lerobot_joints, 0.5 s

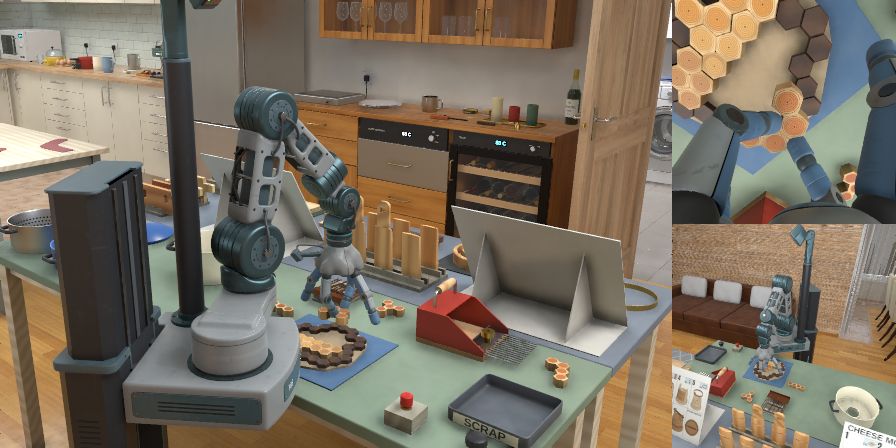R joints -89 41 4 140 0 36 -9, 228 353 78, 0 0 -100, 54 84 0, 13, tips 0 -15 158, 103 0 153, 0 16 158, -103 0 154. Torso joints 541. Base. Camera 367 -1137 765, -9 95 -31, 100 10 0
{"j1.pos": -89.3, "j2.pos": 40.7, "j3.pos": 3.9, "j4.pos": 140.4, "j5.pos": 0.3, "j6.pos": 35.7, "j7.pos": -8.8, "grip.pos": 8, "thumb_x.pos": 0.0, "thumb_y.pos": -15.4, "thumb_z.pos": 157.8, "index_x.pos": 102.7, "index_y.pos": 0.0, "index_z.pos": 153.2, "middle_x.pos": 0.0, "middle_y.pos": 16.3, "middle_z.pos": 158.1, "ring_x.pos": -102.7, "ring_y.pos": 0.0, "ring_z.pos": 153.5, "t1.pos": 540.6, "forward.pos": 0.0, "left.pos": 0.0, "turn_left.pos": 0.0}

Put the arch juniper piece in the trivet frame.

{"j1.pos": -91.5, "j2.pos": 44.5, "j3.pos": 6.7, "j4.pos": 139.9, "j5.pos": -0.1, "j6.pos": 33.3, "j7.pos": -10.1, "grip.pos": 0, "thumb_x.pos": 0.0, "thumb_y.pos": -9.4, "thumb_z.pos": 154.6, "index_x.pos": 102.5, "index_y.pos": 0.0, "index_z.pos": 153.3, "middle_x.pos": 0.0, "middle_y.pos": 6.8, "middle_z.pos": 153.7, "ring_x.pos": -102.8, "ring_y.pos": 0.0, "ring_z.pos": 153.5, "t1.pos": 540.9, "forward.pos": 0.2, "left.pos": 0.0, "turn_left.pos": 0.0}
